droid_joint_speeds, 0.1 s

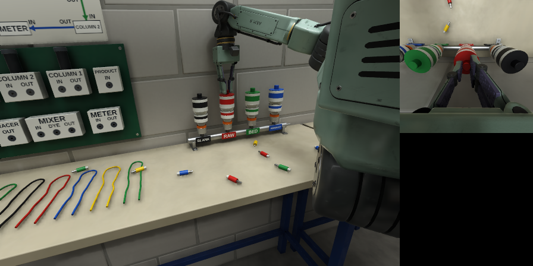R joints 46 112 -73 73 -72 111 -146, 773 -61 220, 0 0 -100, 2 100 0, 16. Torso joints 613. Base. Camera 109 229 316, 91 -24 -35, -28 -96 -7

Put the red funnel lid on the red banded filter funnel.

[0.00, -0.01, -0.01, 0.00, -0.01, -0.01, -0.01, 0.92, 0.000, 0.000, 0.000, 0.00]
